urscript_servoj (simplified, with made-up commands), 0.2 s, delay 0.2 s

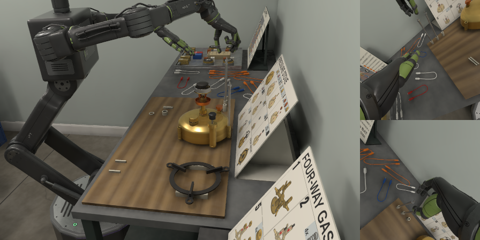R joints 102 7 -94 51 78 -65 40, 677 -17 252, 0 0 -100, 99 15 0, 38, tips 15 20 124, 24 73 125, 6 73 125, -10 40 66, -21 39 59. L joints 79 49 -71 127 59 -87 62, 440 141 185, -4 1 -100, -98 20 4, 30, tips 55 -104 74, 27 -144 97, 5 -153 102, -18 -145 97, -40 -123 85. Torso joints 379. Base. Camera 492 -1297 601, -2 89 -46, 100 -1 -5
right: servoj([1.7742, 0.1232, -1.6472, 0.8984, 1.3614, -1.1404, 0.7006])
right: rq_move(155)
right: set_thumb([0.015, 0.020, 0.124])
right: set_index([0.024, 0.073, 0.125])
right: set_middle([0.006, 0.073, 0.125])
right: set_ring([-0.010, 0.040, 0.066])
right: set_little([-0.021, 0.039, 0.059])
left: servoj([1.3815, 0.8590, -1.2448, 2.2094, 1.0383, -1.5148, 1.0872])
left: rq_move(176)
left: set_thumb([0.055, -0.104, 0.074])
left: set_index([0.027, -0.144, 0.097])
left: set_middle([0.005, -0.153, 0.102])
left: set_ring([-0.018, -0.145, 0.097])
left: set_little([-0.040, -0.123, 0.085])
set_torso([0.379])
set_base([0.000, 0.000, 0.0000])

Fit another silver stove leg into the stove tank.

right: servoj([1.7394, 0.1366, -1.6892, 0.9281, 1.3460, -1.0880, 0.7359])
right: rq_move(186)
right: set_thumb([0.016, 0.029, 0.123])
right: set_index([0.023, 0.066, 0.125])
right: set_middle([0.006, 0.067, 0.124])
right: set_ring([-0.010, 0.040, 0.065])
left: servoj([1.3794, 0.8594, -1.2461, 2.2098, 1.0355, -1.5131, 1.0876])
left: set_index([0.027, -0.143, 0.097])
left: set_middle([0.004, -0.152, 0.103])
set_torso([0.380])
set_base([0.000, 0.000, -0.0001])
